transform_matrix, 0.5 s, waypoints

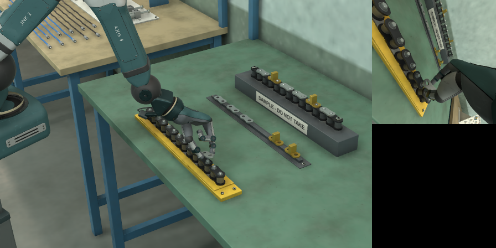R 415 -368 80, -10 -47 -88, 98 -22 1, 9, tips 15 30 124, 15 64 126, 7 44 63. Base. Camera -571 -1299 950, 61 62 -50, 69 -72 -5
matrix: 0.198 0.975 -0.097 0.415 0.856 -0.220 -0.468 -0.368 -0.478 0.010 -0.878 0.080; gripper: 0.009; thumb: 0.015 0.030 0.124; index: 0.015 0.064 0.126; middle: 0.007 0.044 0.063
base: 0.000 0.000 0.000

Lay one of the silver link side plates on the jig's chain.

matrix: 0.198 0.975 -0.100 0.413 0.855 -0.222 -0.468 -0.370 -0.479 0.007 -0.878 0.073; gripper: 0.000; thumb: 0.016 0.038 0.122; index: 0.017 0.055 0.124
